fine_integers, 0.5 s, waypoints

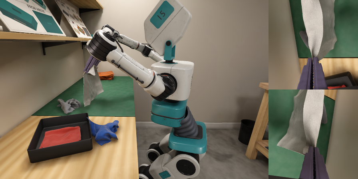R 626 -50 275, 45 33 -83, 76 35 55, 2. L 522 179 276, 54 12 -83, -76 -34 -54, 3. Base. Camera -83 875 443, 37 -88 -31, -92 -39 2
62564,-4963,27525,14821,23960,7954,175,52205,17939,27573,-22127,14852,-5601,301,0,0,0

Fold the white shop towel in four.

62563,-4933,27439,14817,23949,7971,0,52235,17963,27605,-22082,14809,-5707,600,0,4,4
